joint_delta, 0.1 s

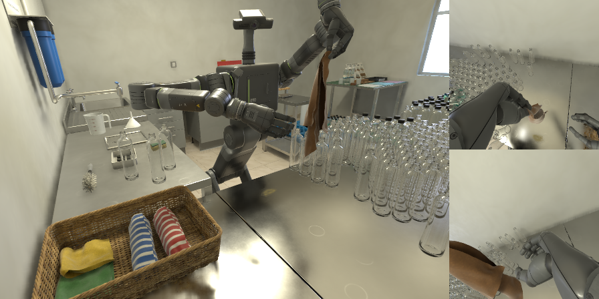R joints 111 86 -112 120 107 -16 63, 460 -243 401, 21 92 -34, 97 -24 -6, 27, tips 15 26 124, 21 68 125, 4 68 125, -13 69 122, -27 71 109. L joints 129 2 -87 59 103 -100 104, 469 -76 583, -11 -44 -89, -76 -54 36, 0, tips 15 -47 124, 24 -54 127, 4 -49 125, -12 -47 122, -28 -48 109. Torso joints 363. Base. Camera 944 -806 604, -77 52 -38, 57 82 -4

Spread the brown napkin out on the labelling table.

Rt500500500i500500500m500500500r500500500l500501500 L500500500500500500500500t504471485i495520491m501507496r500500500l500499500 B500500500
